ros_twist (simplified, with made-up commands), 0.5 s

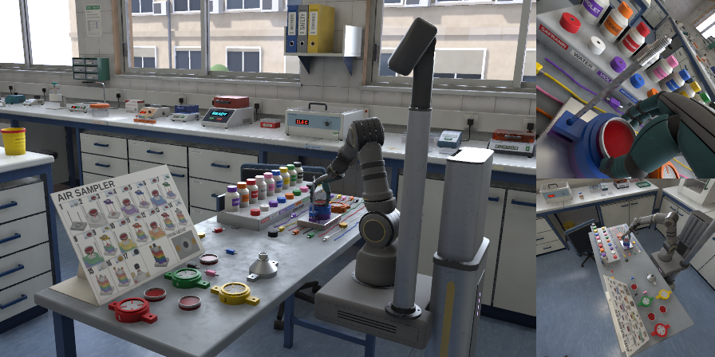R 385 -296 87, 0 0 -100, 97 -25 0, 51, tips 12 10 104, 17 76 107, 3 71 105. Base. Camera -358 1344 606, 49 -84 -24, -86 -51 1

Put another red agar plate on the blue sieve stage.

twist: {linear: {x: -0.001, y: -0.001, z: 0.001}, angular: {x: 0.00, y: 0.00, z: 0.00}}
gripper: {position: 0.057}
thumb: {thumb_x: 0.002, thumb_y: -0.025, thumb_z: 0.002}
index: {index_x: 0.000, index_y: 0.007, index_z: 0.000}
middle: {middle_x: -0.001, middle_y: 0.024, middle_z: 0.001}
cmd_vel: {linear: {x: 0.000, y: 0.000}, angular: {z: 0.000}}
